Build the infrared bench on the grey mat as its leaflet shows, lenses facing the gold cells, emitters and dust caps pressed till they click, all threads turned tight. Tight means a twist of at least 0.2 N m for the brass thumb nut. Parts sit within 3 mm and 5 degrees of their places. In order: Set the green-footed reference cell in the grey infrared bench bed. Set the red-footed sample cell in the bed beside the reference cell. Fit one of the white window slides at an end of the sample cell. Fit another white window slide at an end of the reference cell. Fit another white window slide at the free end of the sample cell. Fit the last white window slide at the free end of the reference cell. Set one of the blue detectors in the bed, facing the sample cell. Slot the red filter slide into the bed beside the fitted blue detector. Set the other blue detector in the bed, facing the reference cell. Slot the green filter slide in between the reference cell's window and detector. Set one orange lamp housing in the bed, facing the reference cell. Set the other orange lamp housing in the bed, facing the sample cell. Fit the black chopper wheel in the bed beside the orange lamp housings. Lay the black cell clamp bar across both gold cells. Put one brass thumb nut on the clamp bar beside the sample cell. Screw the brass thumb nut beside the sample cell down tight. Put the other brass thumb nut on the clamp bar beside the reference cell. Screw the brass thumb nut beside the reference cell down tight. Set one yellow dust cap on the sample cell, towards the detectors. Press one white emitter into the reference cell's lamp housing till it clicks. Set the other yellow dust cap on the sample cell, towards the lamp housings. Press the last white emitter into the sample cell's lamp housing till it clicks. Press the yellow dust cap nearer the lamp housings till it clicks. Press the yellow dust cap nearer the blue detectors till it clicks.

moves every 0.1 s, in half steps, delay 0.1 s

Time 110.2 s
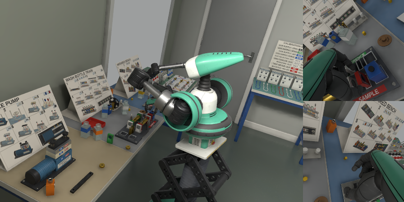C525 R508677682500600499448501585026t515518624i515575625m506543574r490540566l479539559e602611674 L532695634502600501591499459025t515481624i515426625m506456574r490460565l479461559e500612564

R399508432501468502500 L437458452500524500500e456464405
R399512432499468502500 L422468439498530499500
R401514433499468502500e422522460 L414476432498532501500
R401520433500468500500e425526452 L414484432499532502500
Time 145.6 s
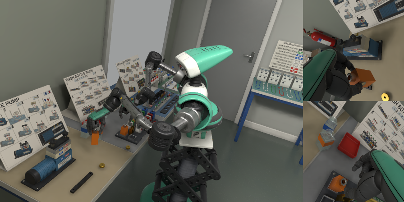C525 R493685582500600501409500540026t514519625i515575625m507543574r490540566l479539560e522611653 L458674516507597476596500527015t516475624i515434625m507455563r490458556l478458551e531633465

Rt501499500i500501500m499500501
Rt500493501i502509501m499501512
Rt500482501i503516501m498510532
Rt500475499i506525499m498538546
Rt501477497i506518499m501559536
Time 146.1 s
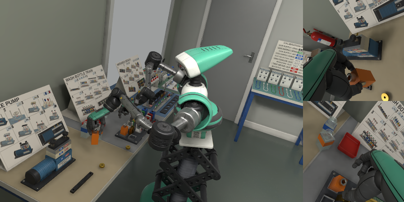C525 R493685582500600501409500540058t515502626i518593627m504555609r490540566l479539560e522611653 L458674516507597476596500527015t516475624i515434625m507455563r490458556l478458551e531633465

Ri505511498m502544516
Ri503505499m502525502
Rt500498500m501511500
hold
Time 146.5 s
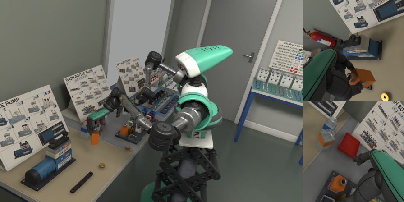C525 R493685582500600501409500540096t515488623i523603625m506604626r490540566l479539560e522611653 L458674516507597476596500527015t516475624i515434625m507455563r490458556l478458551e531633465

hold
hold
hold
R495496517500490500500t500510501i500495500m500494499 Lt501478493r500499500
R489494536500480500500t500516501i500489500m500489499
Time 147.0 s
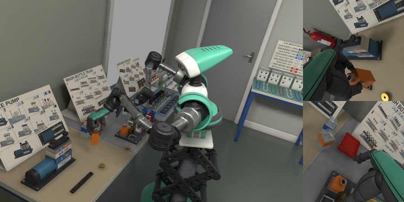C525 R492685583500600501408500538096t515490624i524602626m507605626r490540566l479539560e523611655 L458674515507597476596500527015t515475624i515434625m507455563r490458556l478458551e531633465

R485494550500474500500t500515501i500490500m500489500
R483494556500472500500t500512500i500494498m500488500 L501498502
R485496556500470500500t500513500i500493499m500488500e539496572
R485498556500470500500t500514500i500488500m500488500
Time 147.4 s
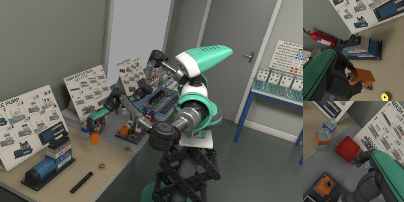C525 R489684594500600501402500519065t515509624i523590625m507589625r490540566l479539560e530610670 L458674516507597476596500527015t515475624i515434625m507455563r490457556l478458551e531633465

R483496556499470502500t500512500i500487500m500488500
R483498556499472502500t500510500i500488500m500488500
R485498556500472500500t500509500i500488500m500488500
R485500556500470500500t500509500i500488500m500488500
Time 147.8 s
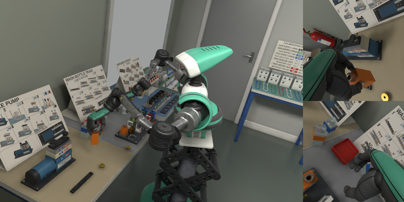C525 R485684606500600500400500497035t515523625i523573625m507573625r490540566l479539560e540613684 L458674516507597476596500527015t515475624i515434625m507455563r490457556l478458551e531633465

R483498556500470500500t500509500i500488500m500488500e553508552
R483500557500470500500t500502499i500499499m500498499l500500499
R483498557500472500500t501510497i500496499m500496498r500500498l500501498
R485502556500472500500t500502500i500497500m500497500r501500500l500501500
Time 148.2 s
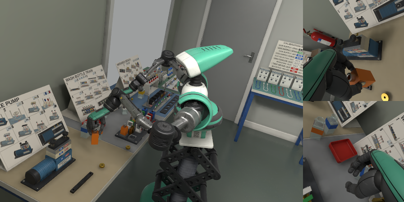C525 R482684617500600500403500476018t516532623i523565625m507565624r490540566l479539559e551615694 L458674516507597476596500527015t515475624i515434625m507455563r490457556l478458551e531633465

R483500556502470501500t500504499i500497500m500497500r500501500l501500500
R483502556502470501500t501510497i499494498m499494498r500501498l500500498
R483500556500470500500t499498500i500501500m500501500r500500501l500500501
R485500556500470500500t500503500i500498500m500498500r500500499l500500499
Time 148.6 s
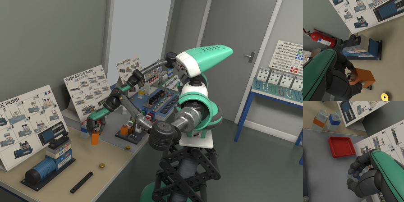C525 R478684630500600500412500453008t516537622i523560624m506560624r490540565l479539559e559619700 L458674516507597476596500527015t515475624i515434625m507455563r490457556l478458551e531633465

R483500557500470500500t499494503i501503502m500502502r500500502l500500502
R483502557500470500500t500500501i500501500m500499500r500500501l500500501
R483504556502470501500t499496501i500500501m500501501
R483502556502470501500
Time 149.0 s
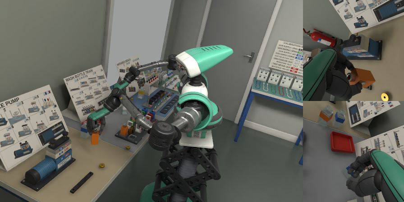C525 R474684641500600500422500437011t515535624i523561625m506560625r490540566l478539560e563623702 L458674516507597476596500527015t515475624i515434625m507455563r490457556l478458551e531633465

R485504556501470498500e499510502
R485504556500470500500t500499500e492508498
R484504554502468501500
R483502556502468501500
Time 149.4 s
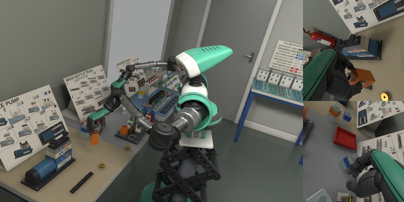C525 R471685653500600500438500422013t515533624i523561626m506561625r490540566l478539560e562625702 L458673516506597476596500527015t515475624i515434625m507455563r490457556l478458551e531633465

R486508554500470500500
R484508552500472500500
R487512544500476500500
R490512534500480500500
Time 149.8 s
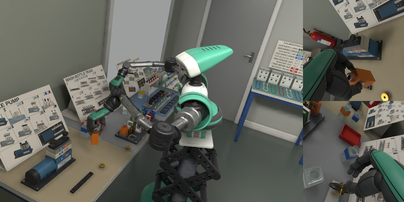C525 R467687663500600499455499411013t515533624i523560626m506561625r490540566l478539560e557628700 L458674516507597476596500527015t515475624i515434625m507455563r490457556l478458551e531633465

R496508520
R500502506502496501500
hold
R500498500
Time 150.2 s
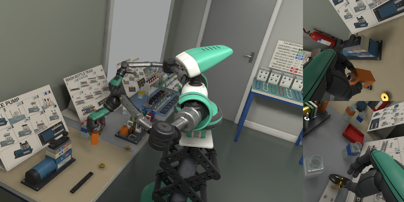C525 R467688666500600500460500408013t515533624i523560626m506561625r490540566l478539560e556629700 L458674516507597476596500527015t515475624i515434625m507455563r490457556l478458551e531633465

R498502499
R496514499
R494526498
R496528499
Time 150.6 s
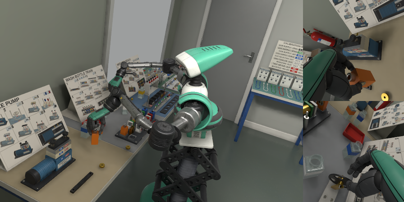C525 R466691666500600500460500408013t515533624i523560626m506561625r490540566l478539560e555630699 L458674516507597476596500527015t515475624i515434625m507455563r490457556l478458551e531633465

R501526498
R501516498
R500504500e496496499
Re496492499
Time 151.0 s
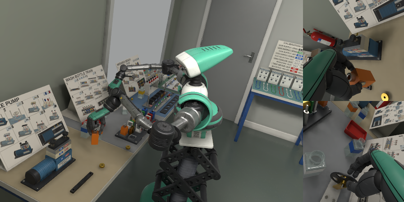C525 R466694665500600500460500408013t515533624i523560626m506561625r490540566l478539560e554631699 L458674516507597476596500527015t515475624i515434625m507455563r490457556l478458551e531633465

hold
hold
Rt500502500i500496500m500497500 L515486519500492500500t501480494i503520493
Rt500504500i500494500m500495500 L532476541500482500500t501482495i503518495
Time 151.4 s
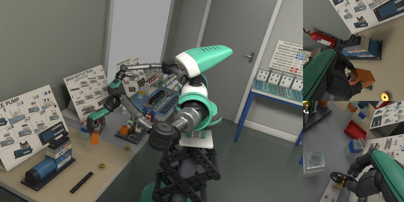C525 R466694665500600500460500408012t515533624i523560626m506560625r490540566l478539560e554630699 L459673517507597477596500529015t515475624i515434625m507455563r490457556l478458551e530633466

Rt500504500i500493499m500495500 L552476570500472500500t501483495i503517495
Rt500504500i500493499m500495500 L567484591501466498500t501484496i503516496e437486556
Rt500504500m500495500 L574492602501462498500t501485496i502515495e433452570
Rt500504500i500499500m500495500 L578498603501460498500t501486496e440408582
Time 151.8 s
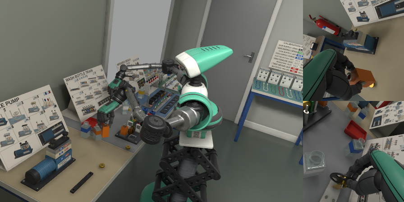C525 R466694665500600500460500408001t515537625i524552626m506554626r490540566l478539560e554630699 L472670534512597480587499550015t515475624i516433626m507455563r490457556l478458551e519629476

Rt500504499i499498499m500498499r500500499 L578504601500458500500i501515496e446396596
R502496501t501509496i499495498m500497497r500500497l501500498e500498500 L577508598500456500500i501514496e455412608
R500476500t502514494i498493497m499495496e502494501 L577516598501458498500e465424617
R500450500r500500497l501500497 L577526598501460496500e476430622
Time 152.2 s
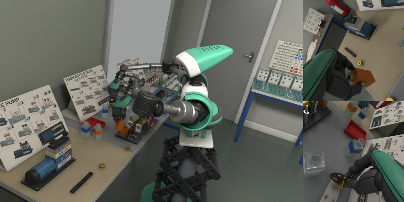C525 R466693665500600500460500408000t515539624i524552625m506553625r490540564l479539558e554630699 L489672555517597484568500573015t515475624i515433625m507455563r490457556l478458551e509610498

R500420500i498493497m499494497r500500497 L574534595501460498500t501486497e490430631
R503408497r500500497l501500498 L571546590501462498500e501442630
R508414481r500500497l500500498 L560564577502468499500t501487497e501474615
R514434460 L545580558502474499500i502513497e492512589
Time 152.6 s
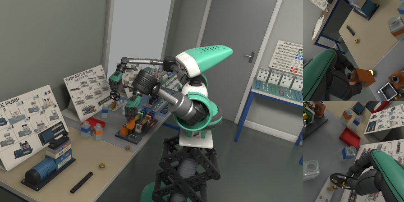C525 R467674663499600500460500408000t515539623i523552625m506553625r490540560l479539555e556624699 L505684575521597490545500589016t515475624i515433625m507455563r490457556l478458551e508599525

R521452429r500501497l500500498 L524580532502484499500e486532554
R529466404 L509564511e486536527
R536480394t501512496r500501498l500501498 L502536501e491522508
R537490398
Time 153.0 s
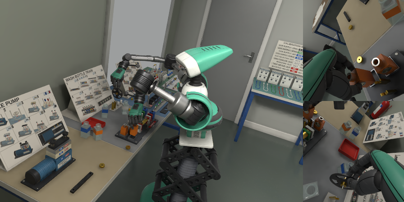C525 R472668646500600501460501408000t515539624i523552625m506553625r491541558l479540553e557620699 L507695577522597491540499591016t515475624i515433625m507455563r490457556l478458551e506606533

R528500421r499501499l500501498
R519506445
R511506472 L500500500
Rr500501499l500501499
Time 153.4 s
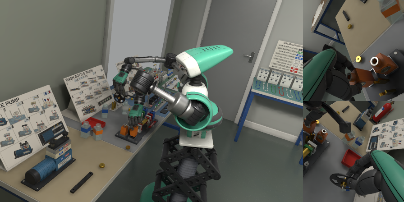C525 R477669634500600501460501408000t515539624i523552625m506553625r490542557l478541551e557619699 L507696577522597492541499591016t515475624i515433625m507455563r490457556l478458551e506606532

hold
hold
L500500500498500501500
L496504499
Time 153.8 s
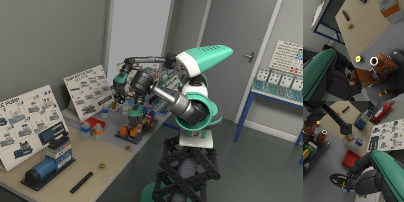C525 R477669634500600500460500408000t515539624i523552625m506553625r490543556l478542551e557620699 L507696577522597491541499591016t515475624i515433625m507455563r490457556l478458551e506606533

L494506498496500501500
L496508499
L498510499498500501500
L500510500
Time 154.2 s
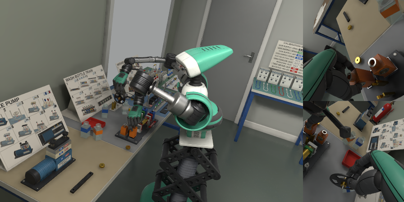C525 R477669634500600500460500408000t515539624i523552625m506553625r490543556l478542551e557620699 L506698577522597489541502591016t515475624i515433625m507455563r490457556l478458551e505607534

L500508500
L500508500
L500510500
L502510501
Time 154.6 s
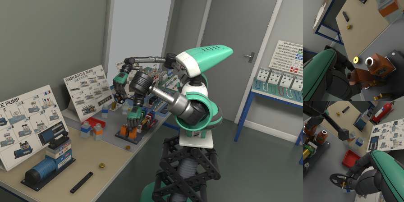C525 R477669634500600500460500408000t515539624i523552625m506553625r490543556l478542551e557620699 L506700577521597489541502591016t515475624i515433625m507455563r490457556l478458551e505608535

L502510501
L500510500
L500508500
L500506500
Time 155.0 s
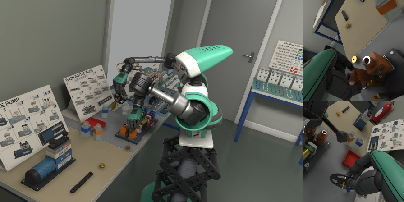C525 R477669634500600500460500408000t515539624i523552625m506553625r490543556l478542551e557620699 L506702577521597489540502591015t515475624i515433625m507455563r490457556l478458551e505609536

L500498500
hold
hold
hold
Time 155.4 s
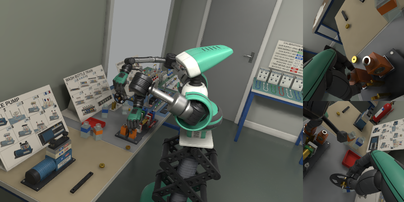C525 R477669634500600500460500408000t515539624i523552625m506553625r490543556l478542551e557620699 L506702577521597489541502591015t515475624i515433626m507455563r490457556l478458551e505609536

Ri498492497m500495498
hold
L500500500t501493498i501508498
Lt500499500i500501500
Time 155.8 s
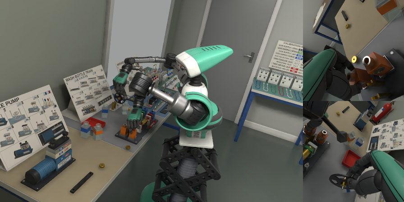C525 R477669634500600500460500408000t514539624i523551625m506553625r490543556l478542551e557620699 L506702577521597489541502591016t515475624i515433626m507455563r490457556l478458551e505609536

Lt500501500i500499500
Lt500501500i500498500
Lt500502500i500498500
Lt500503500i500498500
Lt500504500i500497500
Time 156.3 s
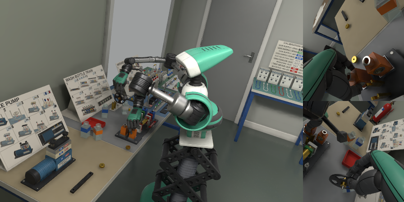C525 R477669634500600500460500408000t514539624i523551625m506553625r490543556l478542551e557620699 L506702577521597489541502591019t515477624i515430626m507455563r490457556l478458551e505609536

Lt500502500i500496500m500501505r500500503l500500502
Lm500500506r500501504l501502505
Li500499500m500500506r500502507l500501503
Lm500500506r500501504l501502505
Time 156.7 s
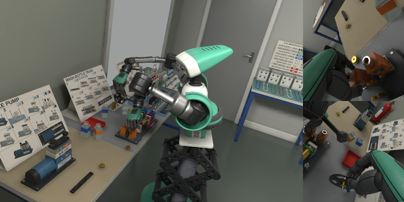C525 R477669634500600500460500408000t514539624i523551625m506553625r490543556l478542551e557620699 L506702577521597489541502591024t514480624i515426626m507456568r490458560l478460555e505609536

Lr500500503
L500488500r500500502
L501462498m500500502r500500502l500500502
L493440488502502501500
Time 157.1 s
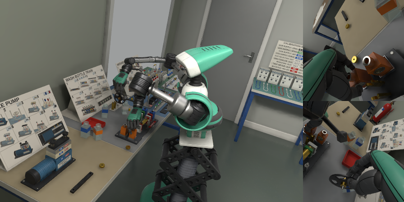C525 R477669634500600500460500408000t514539624i523551625m506553625r490543556l478542551e557620699 L506700577521597489541502591024t514480624i515426626m507456573r490459564l479461558e505608534

L480430469501510502500r500501501
L460434444503520505500r500501501
L444448423504530507500
R506496487 L434464407506534508500e532466388
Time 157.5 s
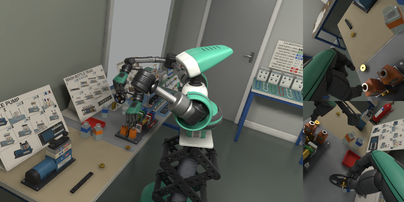C525 R477669634500600500460500408000t514539624i523551625m506553625r490543556l478542551e557620699 L499686569517598489550501587024t514480624i515426626m507456574r490460566l478461560e509599519

R521492467 L430474400506536508500e540478382
R537490440 L428480399508536509500e548494377
R553496416 L428488399508536509500e548528368
R560502399 L428494399508536509500e550574356
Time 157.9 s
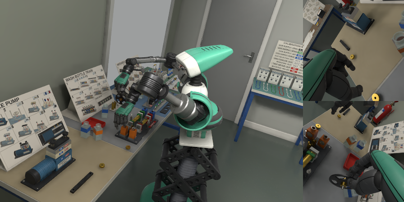C525 R484668623500600501460500408000t514539624i523551625m506553625r490543556l478542551e556618698 L482681546508599491573500569024t514480624i515426626m507456574r490460566l478461560e518598492

R561510393 L427500396508536507500e562600356
R563518394 L425506394508536507500e574602378
R562528398 L427510396508536507500e579594405
R557540409 L435516409508532507500
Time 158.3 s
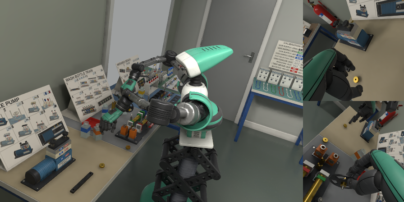C525 R496671603500600501460501408000t514539624i523551625m506553625r490543556l478542551e550612693 L468681528504600496587499550024t514480624i515426626m507456574r490460566l478461560e532618467

R548560425 L452524431507522506500
R532568449 L471522458503514505500
R515564477e473504477 L486512483
R506548495e486510492
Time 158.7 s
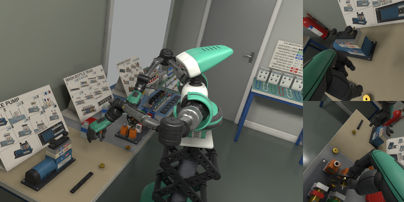C525 R504683589500600501460501408000t514539624i523551625m506553625r490543556l478542551e542611686 L459685515500600500593500536024t514480624i515426626m507456574r490460566l478461560e539625461

R503528503e493510496
R501514504 L500500500
hold
Rt504511496m500493497
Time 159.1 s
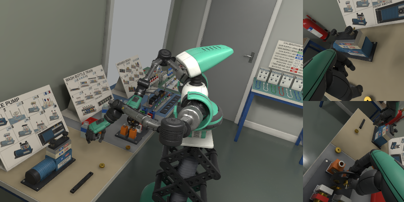C525 R505687588500600500460500409000t514540623i523551625m506554626r490543556l478542551e542612686 L459685515500600500593500536024t514480624i515426626m507456574r490460566l478461560e539625461

hold
hold
L499498504
hold
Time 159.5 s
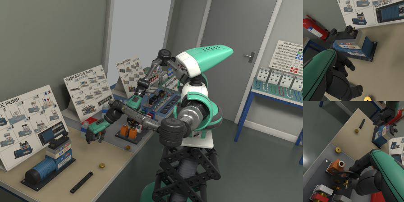C525 R504687588500600500460500409000t514540623i523552625m507554626r490543556l478542551e542612686 L459685515500600500593500537024t514480624i515426626m507456574r490460566l478461560e539625461

L498500501
hold
hold
R501502504t504510497m499492496
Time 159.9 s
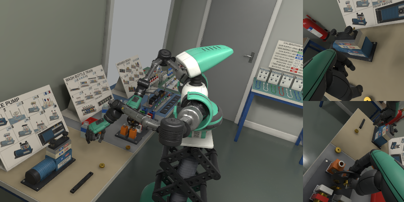C525 R504687588500600500460500409000t514540623i523552625m507554626r490543556l478542551e542612686 L459685515500600500593500537024t514480624i515426626m507456574r490460566l478461560e539625461

R501492502
R500484500500500500500
R501480498
R501486498
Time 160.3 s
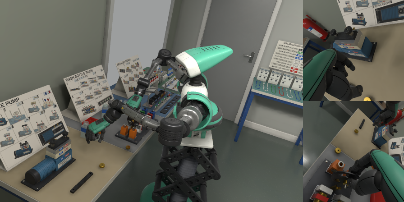C525 R505685588500600501460500409000t515539624i523552625m507553625r490543556l478542551e542612686 L458685516500600500593500537024t514480624i515426626m507456574r490460566l478461560e539625461

hold
R500498500
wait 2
R499506504493508502500
R498516506487516502500
